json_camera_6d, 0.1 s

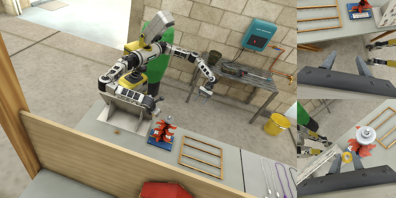R 47 94 1234, 25 38 89, 70 57 -43, 32. L 428 20 1528, -47 85 25, -76 -53 38, 60. Base. Camera 1169, 18 -73 -66
{"right": {"position": [0.047, 0.094, 1.234], "rotation": [0.671, -0.731, 0.122, 0.699, 0.569, -0.432], "gripper": 0.032}, "left": {"position": [0.428, 0.020, 1.528], "rotation": [-0.455, 0.012, -0.890, -0.757, -0.532, 0.380], "gripper": 0.060}, "base": [0.000, 0.000, 0.000]}

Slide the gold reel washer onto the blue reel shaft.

{"right": {"position": [0.095, 0.081, 1.218], "rotation": [0.677, -0.727, 0.117, 0.689, 0.570, -0.448], "gripper": 0.022}, "left": {"position": [0.428, 0.020, 1.528], "rotation": [-0.455, 0.011, -0.891, -0.757, -0.532, 0.380], "gripper": 0.060}, "base": [0.000, 0.000, 0.000]}
